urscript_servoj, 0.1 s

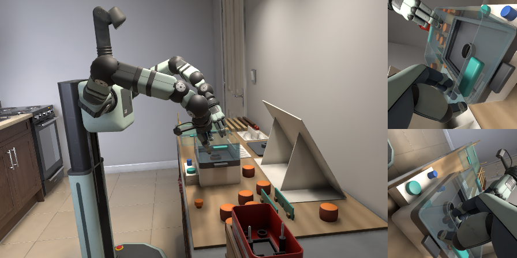R joints 137 53 21 85 22 -57 -141, 507 -335 152, 27 6 -96, -15 99 2, 12, tips 12 27 104, 18 50 106, 5 52 105, -9 35 49. L joints 115 1 60 80 27 -9 -88, 560 -118 153, 36 6 -93, -14 99 1, 12, tips 12 -26 104, 19 -51 106, 5 -50 105, -8 -35 49. Torso joints 753. Base. Camera 553 -1310 462, -9 97 -23, 100 8 -6
servoj([2.3998, 0.9194, 0.3629, 1.4909, 0.3853, -0.9918, -2.4673]) # right
rq_move(218) # right
set_thumb([0.012, 0.027, 0.104]) # right
set_index([0.018, 0.050, 0.106]) # right
set_middle([0.005, 0.052, 0.105]) # right
set_ring([-0.009, 0.035, 0.049]) # right
servoj([2.0143, 0.0164, 1.0498, 1.3885, 0.4753, -0.1520, -1.5311]) # left
rq_move(216) # left
set_thumb([0.012, -0.026, 0.104]) # left
set_index([0.019, -0.051, 0.106]) # left
set_middle([0.005, -0.050, 0.105]) # left
set_ring([-0.008, -0.035, 0.049]) # left
set_torso([0.753])
set_base([0.000, 0.000, 0.0000])

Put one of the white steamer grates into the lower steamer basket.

servoj([2.4006, 0.9197, 0.3628, 1.4916, 0.3853, -0.9918, -2.4676]) # right
rq_move(195) # right
set_thumb([0.013, 0.025, 0.104]) # right
set_index([0.019, 0.056, 0.105]) # right
set_middle([0.005, 0.055, 0.105]) # right
set_ring([-0.009, 0.034, 0.054]) # right
servoj([2.0146, 0.0166, 1.0504, 1.3897, 0.4749, -0.1516, -1.5309]) # left
rq_move(199) # left
set_thumb([0.013, -0.025, 0.104]) # left
set_index([0.020, -0.055, 0.105]) # left
set_middle([0.005, -0.053, 0.105]) # left
set_ring([-0.008, -0.034, 0.054]) # left
set_base([0.000, 0.000, -0.0002])
